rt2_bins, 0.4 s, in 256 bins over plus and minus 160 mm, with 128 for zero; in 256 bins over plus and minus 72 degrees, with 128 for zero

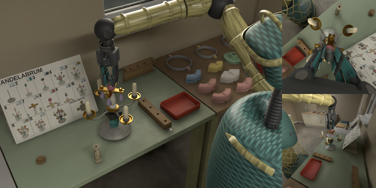R 714 50 294, 0 -1 -100, 89 46 -1, 27. Camera -168 734 1062, 57 -56 -61, -71 -71 -1

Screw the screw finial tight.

0 128 128 127 128 127 49 206
